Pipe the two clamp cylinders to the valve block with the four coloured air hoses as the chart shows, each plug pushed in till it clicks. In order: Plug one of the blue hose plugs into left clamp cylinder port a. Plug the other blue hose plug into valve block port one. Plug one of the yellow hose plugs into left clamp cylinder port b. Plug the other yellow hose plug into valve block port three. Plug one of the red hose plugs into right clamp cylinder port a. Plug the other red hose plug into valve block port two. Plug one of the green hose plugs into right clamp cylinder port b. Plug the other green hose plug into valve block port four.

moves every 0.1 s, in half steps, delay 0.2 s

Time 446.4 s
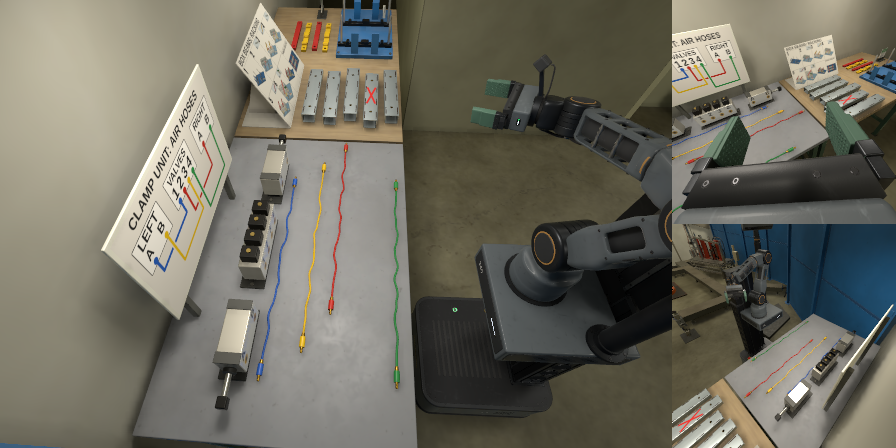C556 R581634426414514549548492587094e634607319

hold
B505500500
B519500500
B535500500
B545500500
B545500501
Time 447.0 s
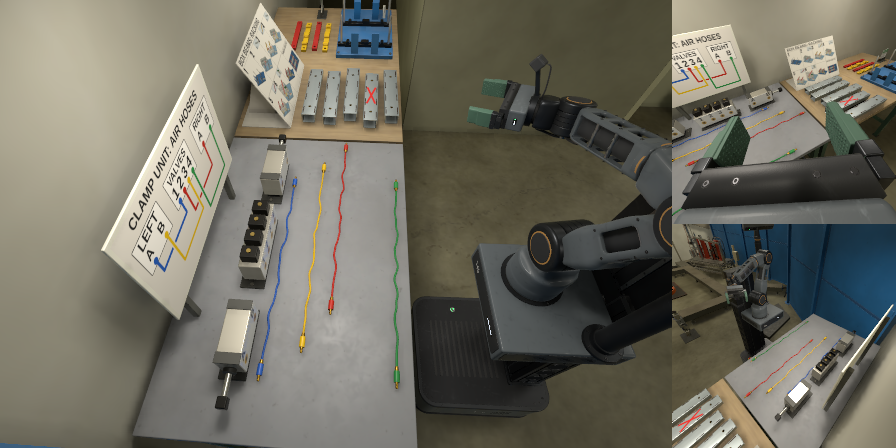C556 R574634426414514548548492587094e626607319

B537500501
B522500501
hold
hold
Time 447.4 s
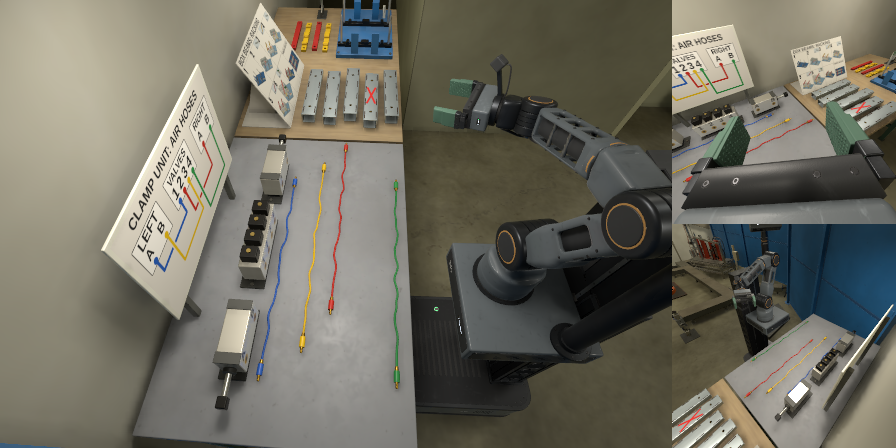C556 R558634426414515548548492587094e611607320

hold
hold
hold
hold
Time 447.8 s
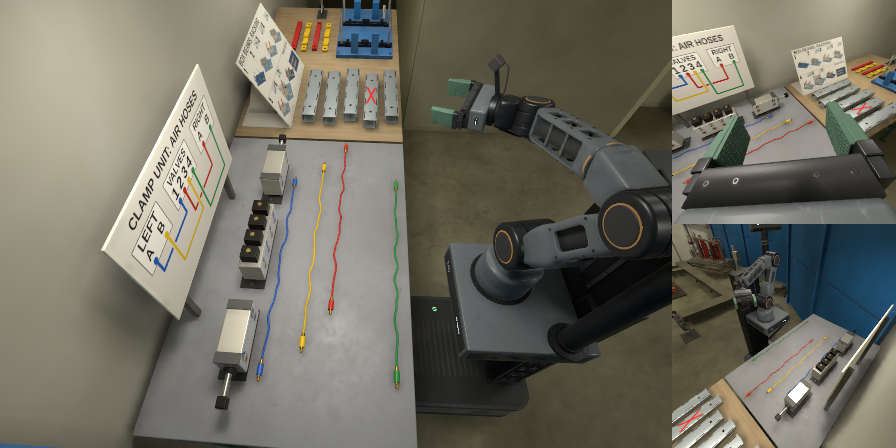C556 R558634426414515548548492588094e611607320

hold
R496500500500498500460
R477500496499492498460
R453500491497484497460
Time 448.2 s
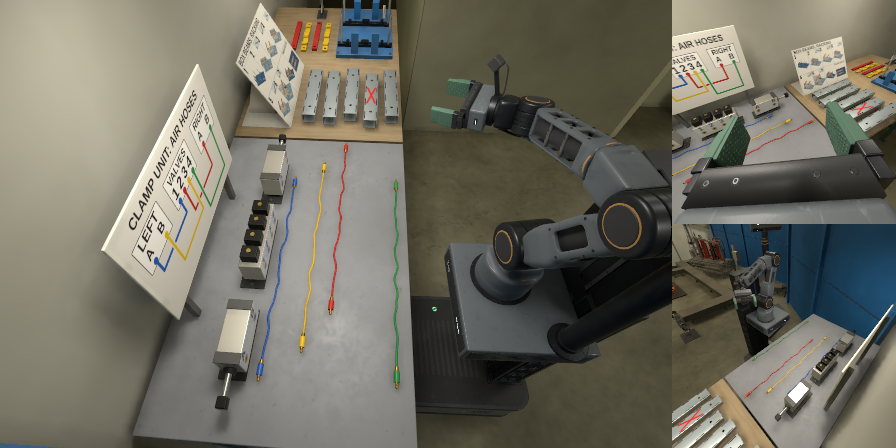C556 R559634426414515548548492588094e611607320

R427502484494474496500
R409502478493468494460
R397504468494464491460
R393506459497464493461
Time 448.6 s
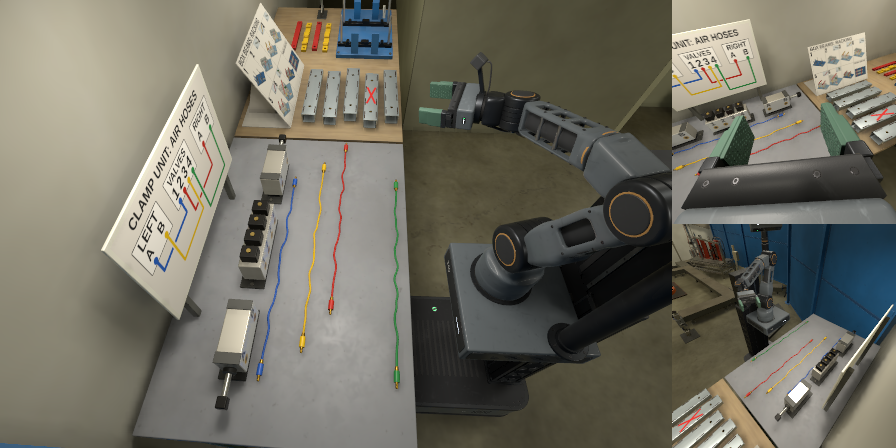C556 R544634423407519533532494595074e615604328

R397508453495464493500
R401510447495464493500
R403512440497466493500
R406514432499468492500
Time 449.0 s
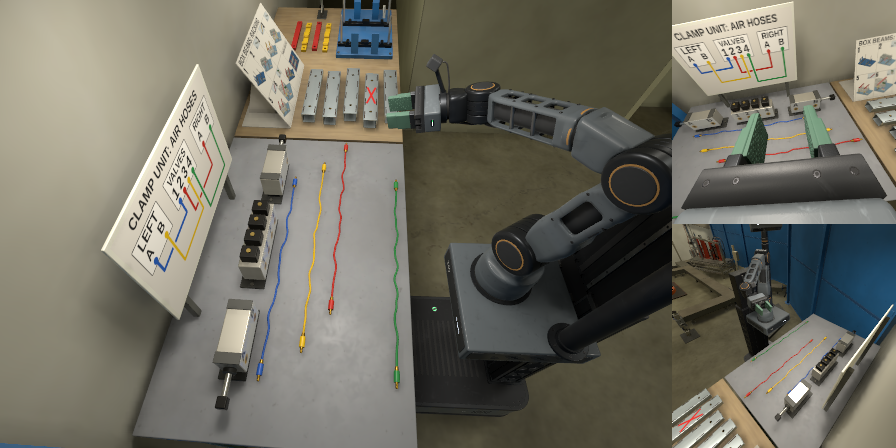C556 R523636414403525508507496600038e616601341

R411514428499468492500
R416514424497468493500
R420516418500470494500
R424518414500470494500
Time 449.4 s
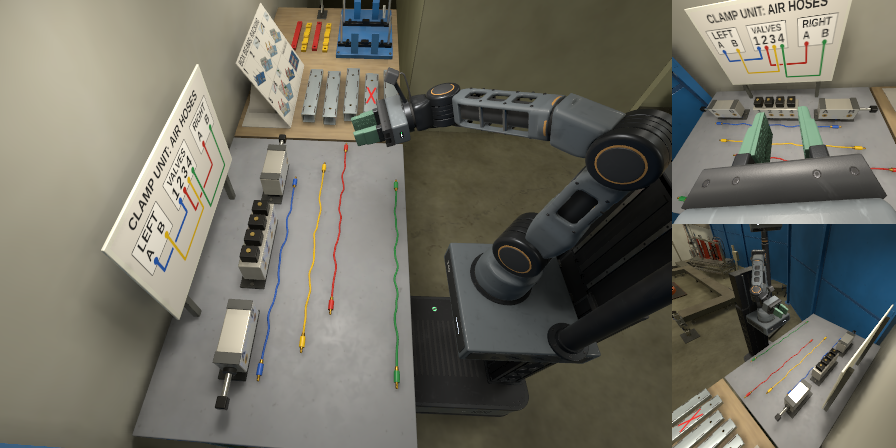C556 R506638401405530488487497599035e613599348

R432518411500470494500
R436518410500472494500
R440518405500474496500
R445520401502474495500
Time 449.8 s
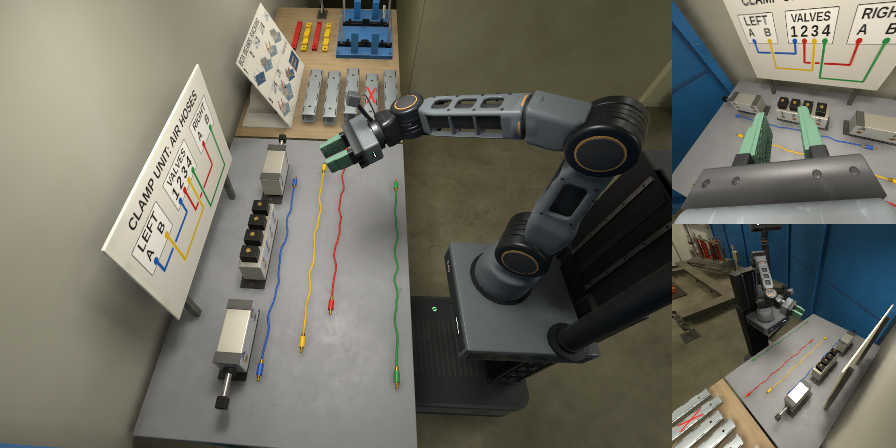C556 R489642380412535467464498593035e603599356

R453522398502474495500
R456522397501474493500
R462524395502474495500
R466524395502474495500
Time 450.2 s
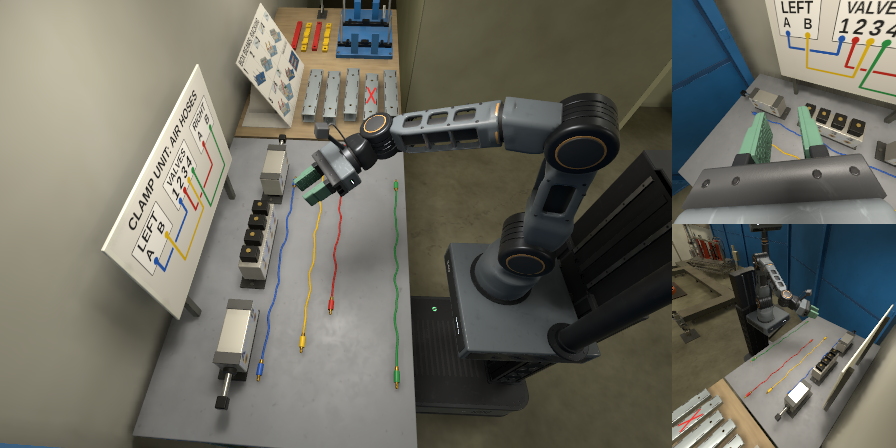C556 R478647358422539452447499585035e594600358

R472524393500476496500
R477524390502476495500
R484524390503476497500
R488524390503476497500
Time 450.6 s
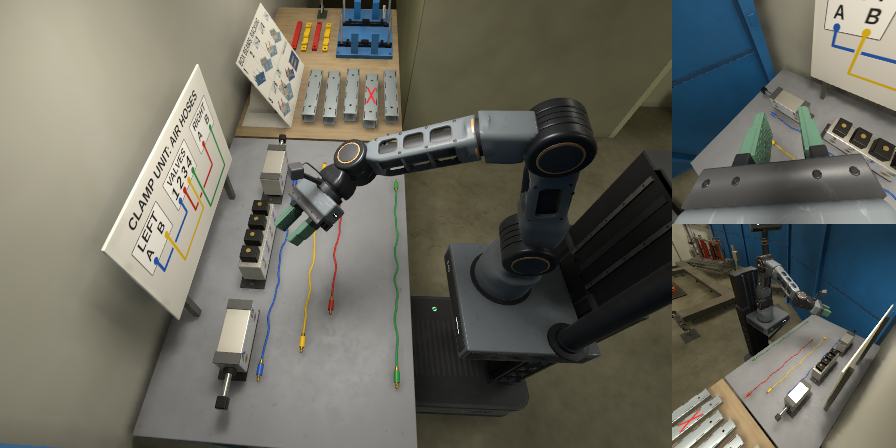C556 R472652336433543439433500574035e586602356

R492524393503478497500
R496524400503480497500
R501520416501482497500
R504514436501486497500
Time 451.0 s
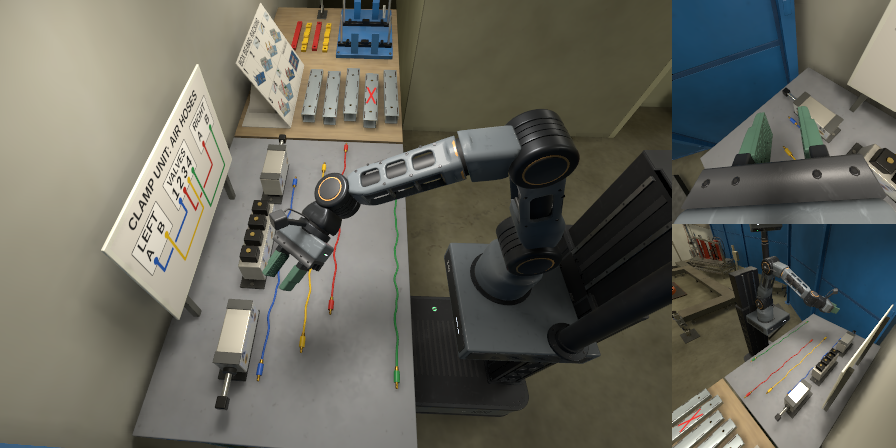C556 R471657313444546431422500562035e578605352

R503508464
hold
hold
hold
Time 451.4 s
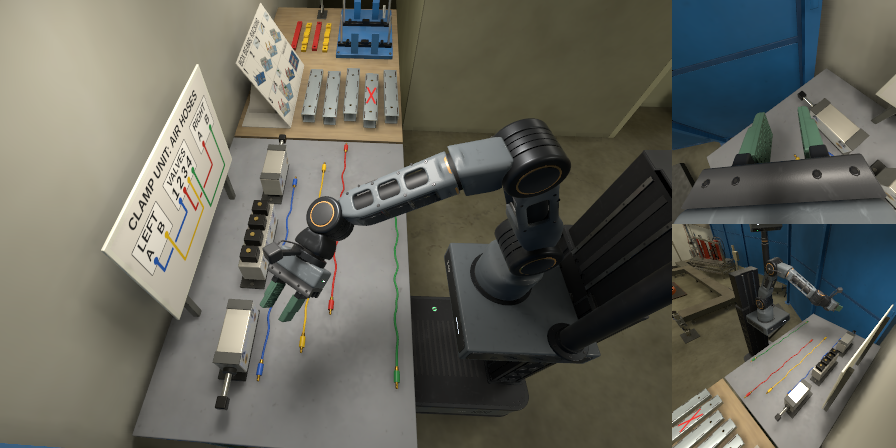C556 R471659304449547428418500557035e576606350

hold
R500506500e500506500
R500518500e500518500
R500532500e500532500
R500542500e500542500
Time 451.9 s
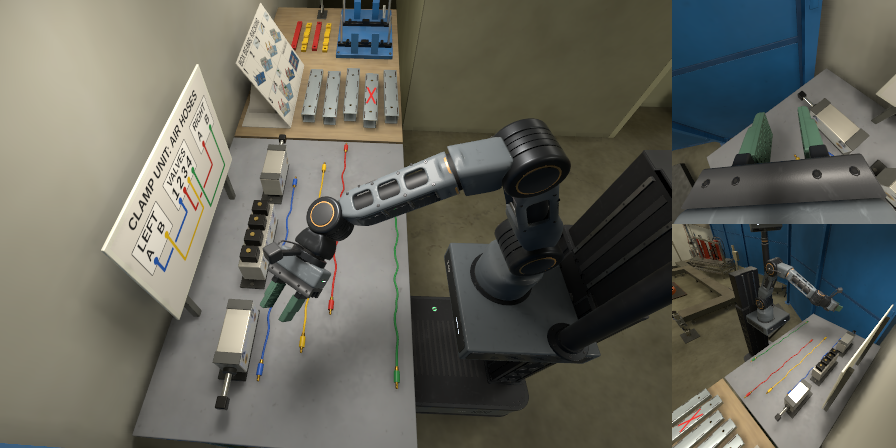C556 R471660305449547428418500558035e576607350

R500552500e498546501
R500556500e496546500
R500550500e498544501
R501542502e500542500
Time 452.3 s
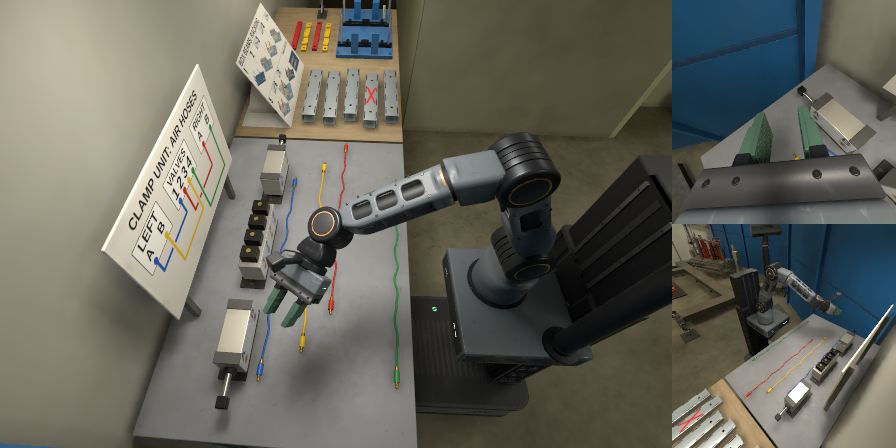C556 R471668304449547428418500558035e575614350

R501540502e500542500
R500538500e500542500
R500538500e500542500
R500540500e500542500
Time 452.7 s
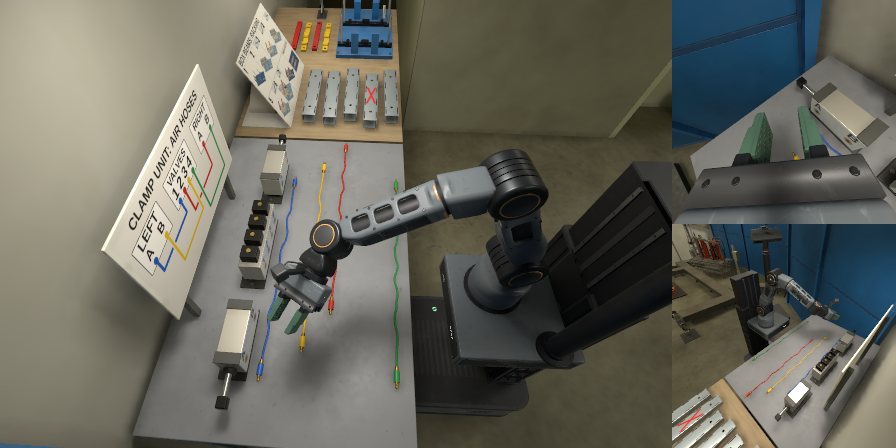C556 R471680305449547428418500558035e575625350

R500542500e500542500
R500544500e498542501
R500540500e500542500
R500542500e500542500
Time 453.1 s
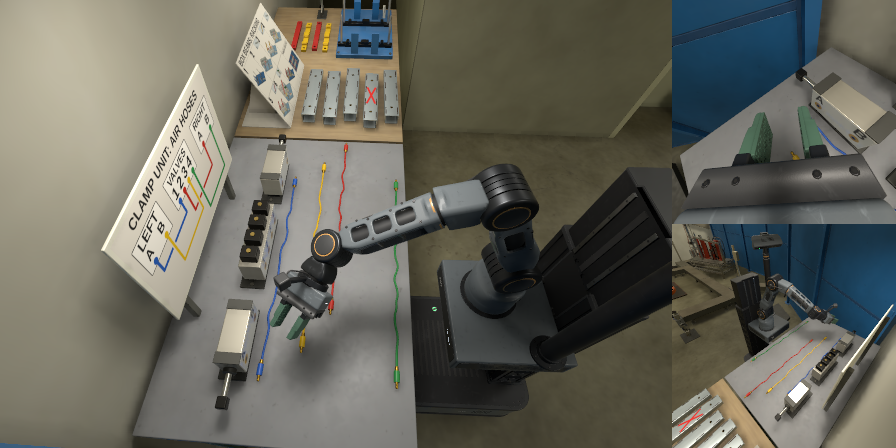C556 R471688305449547428418500558035e575634350

R500540500e500542500
R500536500e500542500
R500526500e504538500
Re503522501
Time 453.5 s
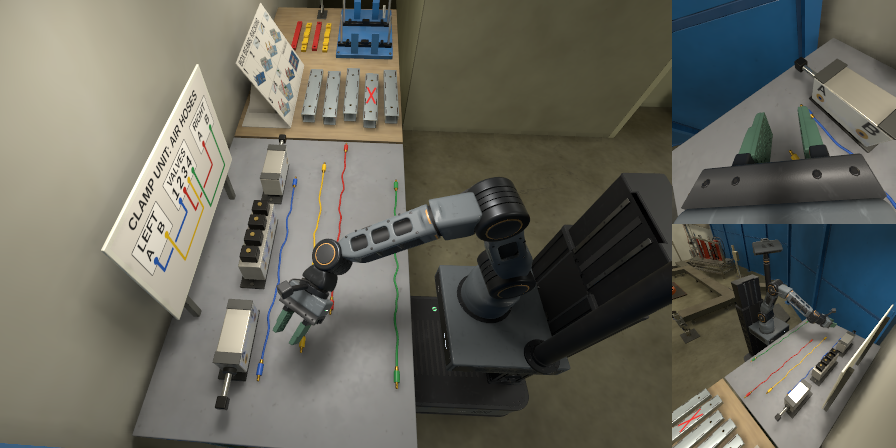C556 R471696305449547428418500558035e575641350

hold
hold
R500504500
hold
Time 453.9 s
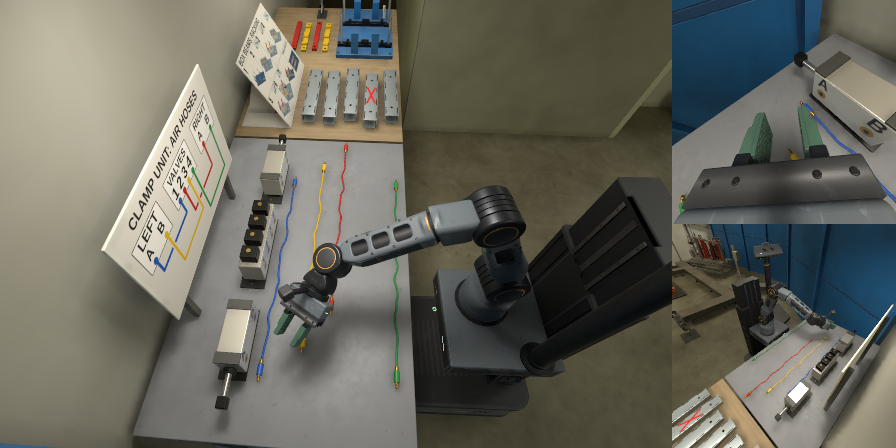C556 R471699304449547428418500558035e576646350

hold
R492510507500498500500
R481524518502494499520
R467542531503486501500
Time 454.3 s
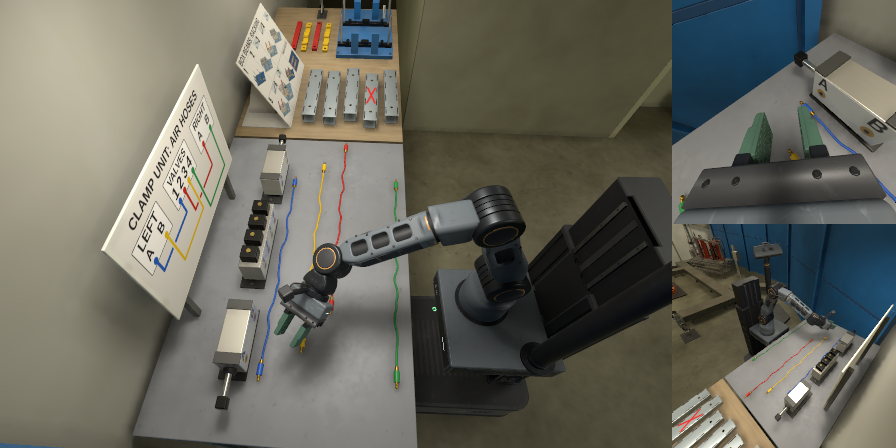C556 R471699304449547428418500558035e576646350

R457558537501480502500
R455574533501474502500
R461582522501470502500
R477574507498474501500
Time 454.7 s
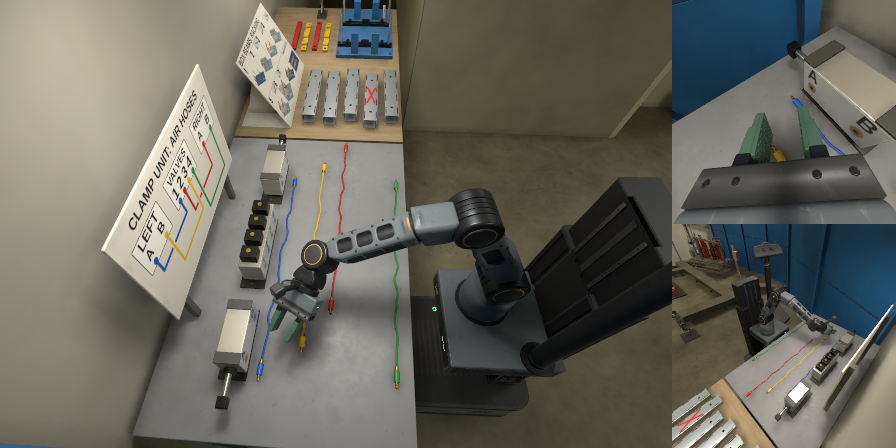C556 R465707310456548424413499550035e566651352

R488560498497482499500
R497536493499490498500
R500516496
hold
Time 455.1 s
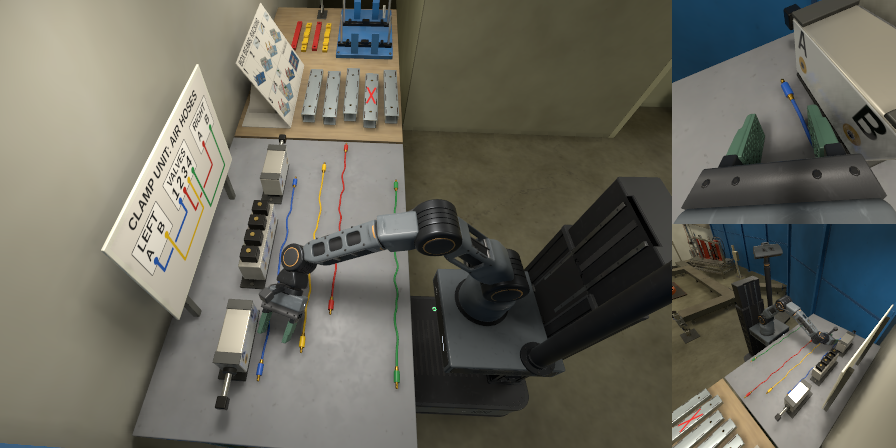C556 R460723312470547417406499533055e551662354

hold
hold
R497502499
R496506500
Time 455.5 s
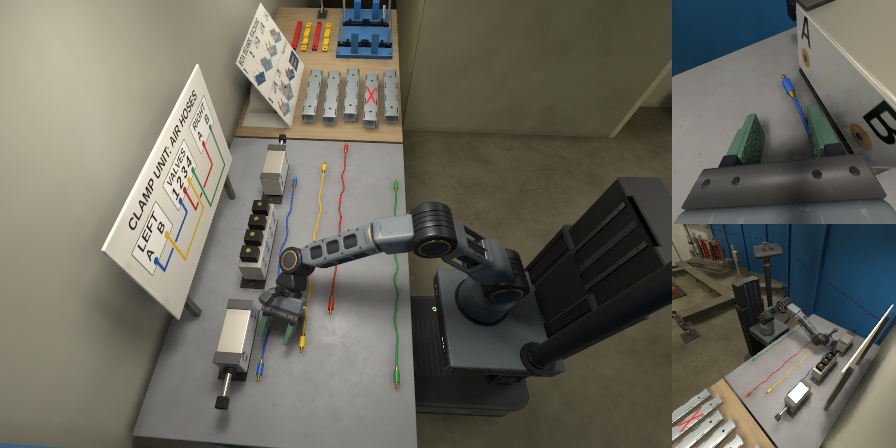C556 R460725312472547417405500532055e550664354

R495510498
R495512498
R495512498
R495510498
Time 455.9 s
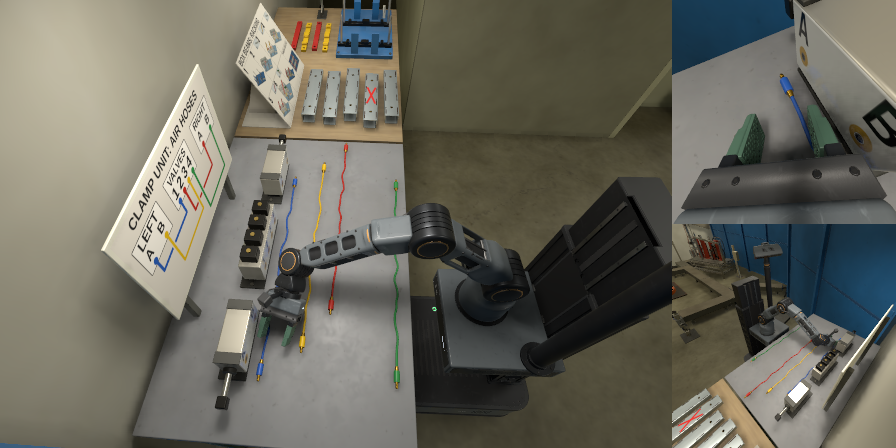C556 R459726311472547417405500532055e549665354

R495508498
R497510497
R497512497
R499512496
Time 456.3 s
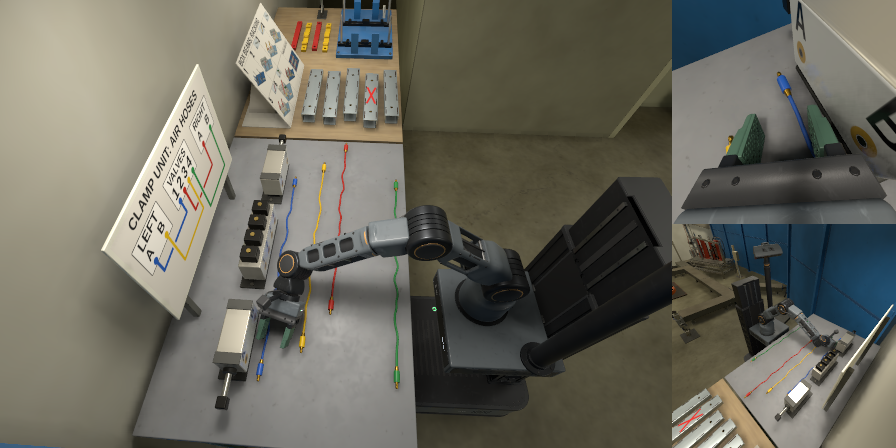C556 R458728311472547417405500532055e548666354

R499510496
R500500500
hold
hold
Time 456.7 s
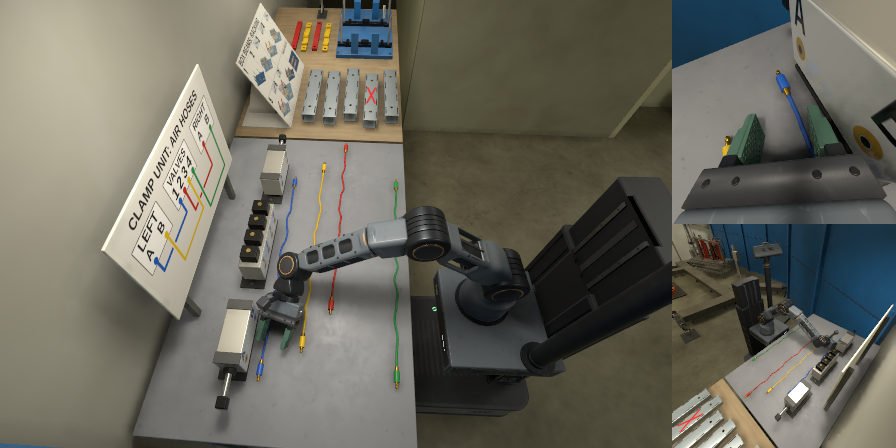C556 R458729311472547416405500532055e547667353

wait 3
R500500500500500500460
R500500500500500500460
R500500500500500500460
hold
R500500500500500500460
R498500501500500500466
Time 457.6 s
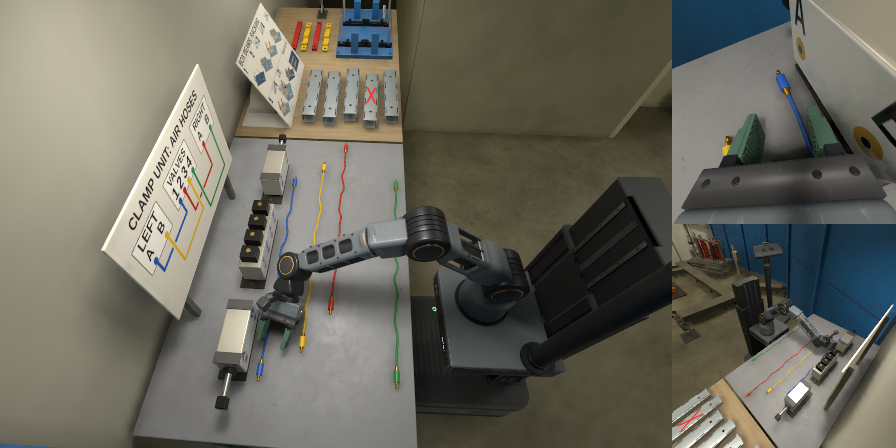C556 R458729311472547417405500532050e548667353

hold
R500500500
hold
hold
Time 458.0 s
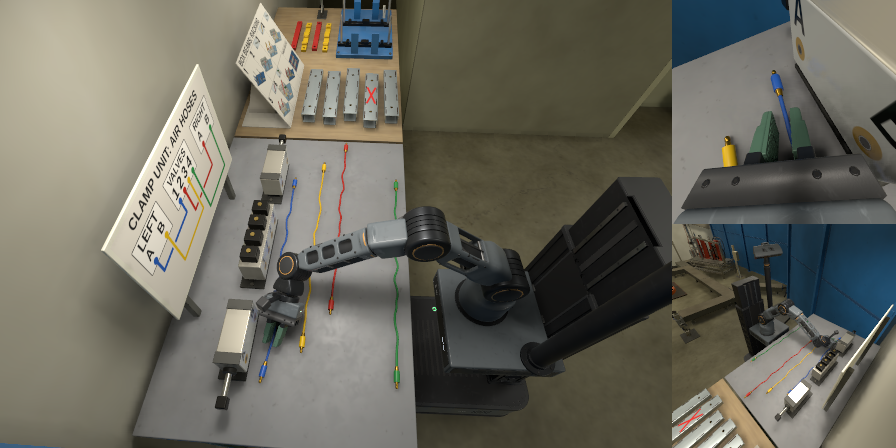C556 R457729311472547417405500532009e548667353

hold
R500500500500500500497
hold
hold
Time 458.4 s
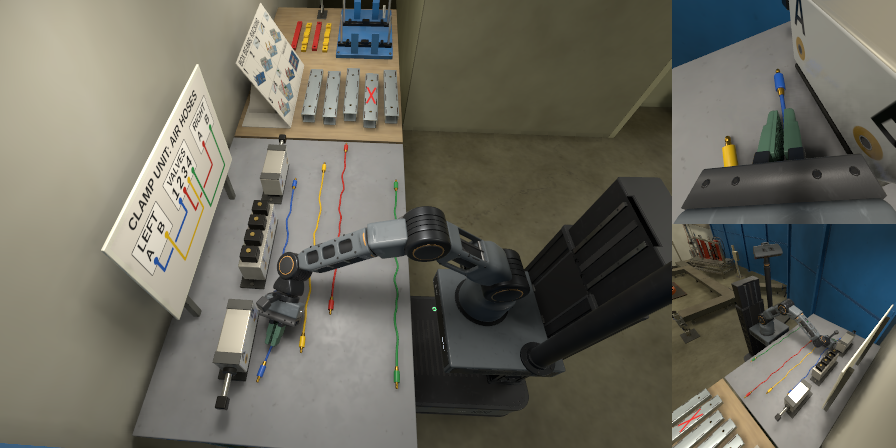C556 R458729311472547417405500532006e548667353

R500500500500500500506
hold
hold
R509492501500494500500
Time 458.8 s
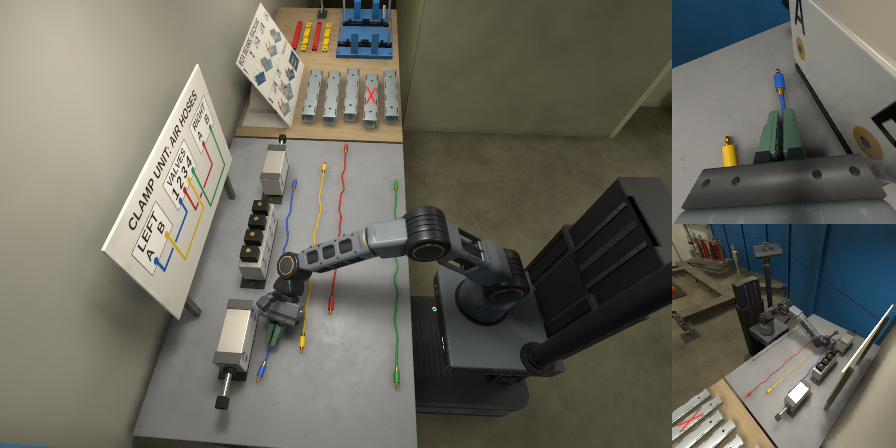C556 R458729311472547417405500532005e548667353

R518488501499488503500
R524494501498484501500
R524506501499484498500
R515508500501488497500
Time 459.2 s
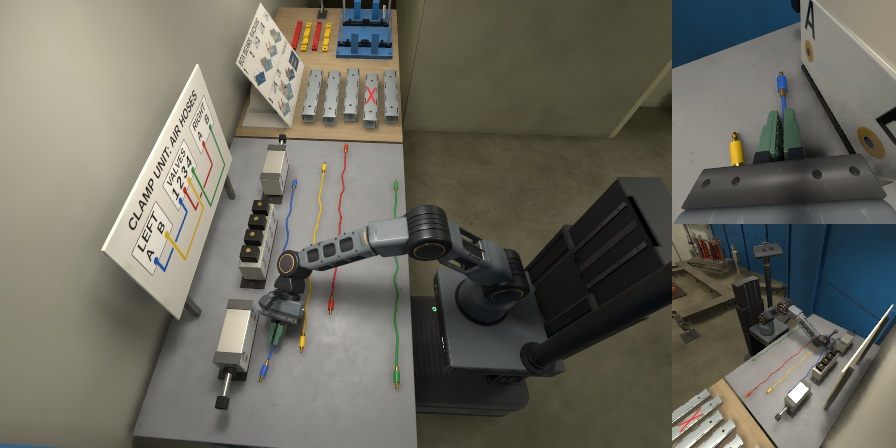C556 R461728311477547415403499525005e548666354

hold
hold
hold
hold
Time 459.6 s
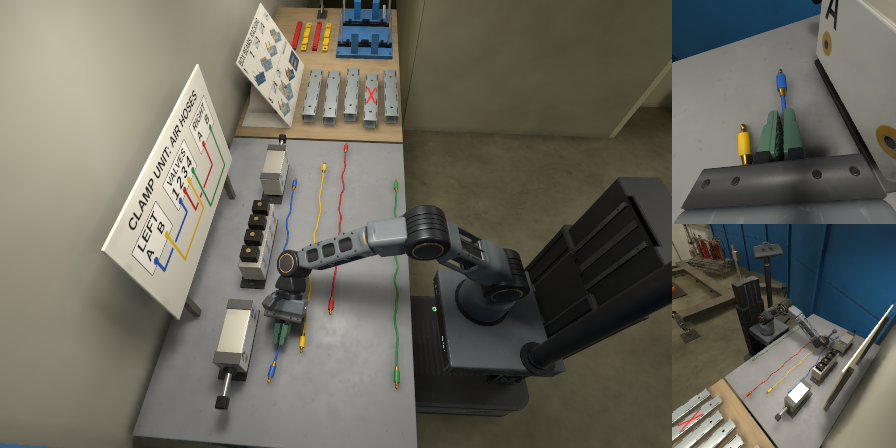C556 R463729311482547414402500520005e548667354

R500500500498500501529
hold
R501500502500500500500
hold
hold
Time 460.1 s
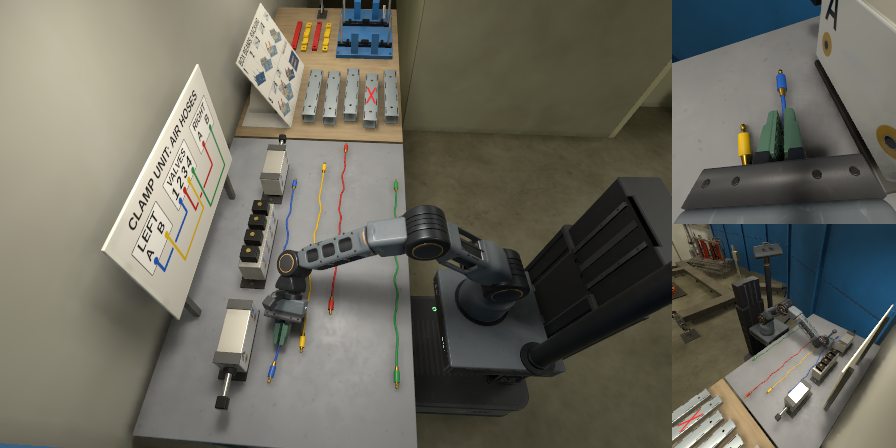C556 R463729311482547413402500520014e547667354

hold
hold
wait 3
R498496484500498500500
R493490466500496500500
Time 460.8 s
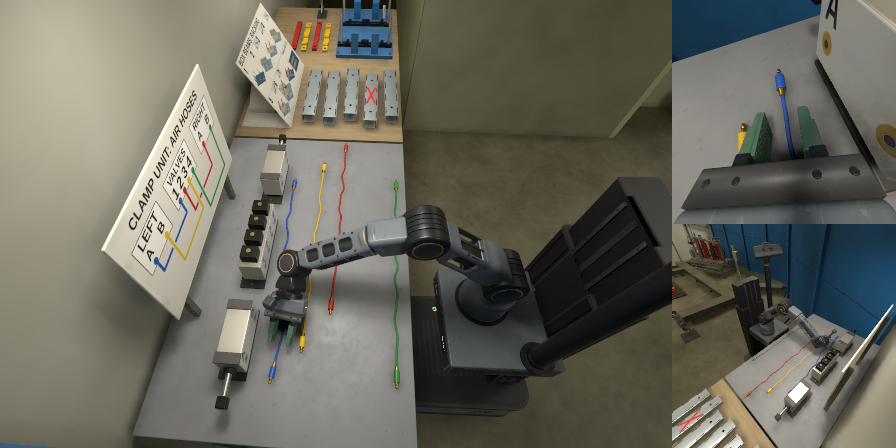C556 R463729311482547414402500520034e548667354

R490486448500496500500
R488484442499496498500
R489484446500494500500
R492488460
